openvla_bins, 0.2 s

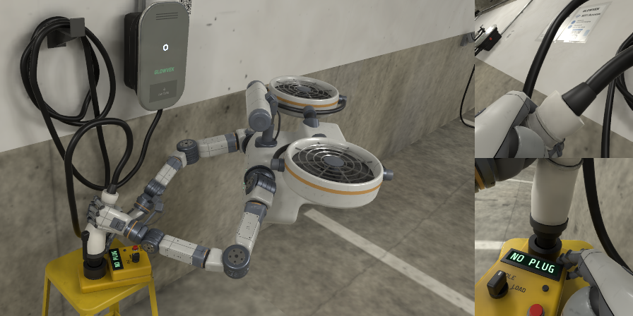R -374 306 1560, 1 100 3, -91 2 -41, 96, tips 16 -22 117, 22 114 120, 5 115 121, -12 106 122, -28 103 103. L -437 130 1440, -67 -45 60, 57 21 80, 0, tips 16 -42 120, 21 -49 124, 4 -42 121, -12 -47 122, -28 -57 109. Camera 1770, 12 -87 -48

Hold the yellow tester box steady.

128 128 128 128 128 128 255 127 133 130 128 125 129 128 127 128 128 128 128 128 128 128 127 131 129 128 128 128 0 128 128 128 128 128 128 128 128 128 128 128 128 128 128 128
